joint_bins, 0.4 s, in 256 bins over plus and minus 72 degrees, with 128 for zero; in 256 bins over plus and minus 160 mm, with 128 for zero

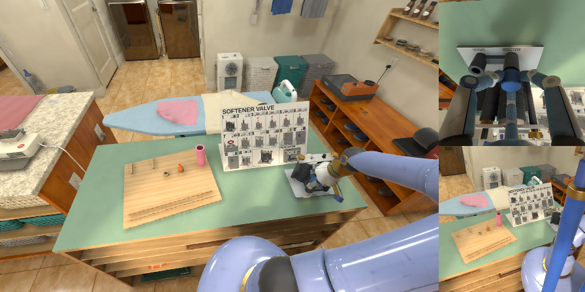R joints 97 44 60 118 -51 31 -64, 403 -307 85, 33 -2 -95, 51 85 16, 29, tips 0 -24 147, 19 11 145, -20 10 147. Torso joints 574. Base. Camera 20 140 750, 69 -9 -72, -13 -99 0

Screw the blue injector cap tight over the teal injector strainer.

83 105 84 135 120 114 224 25 128 128 128 129 128 128 129 128 127 129 128 128 128
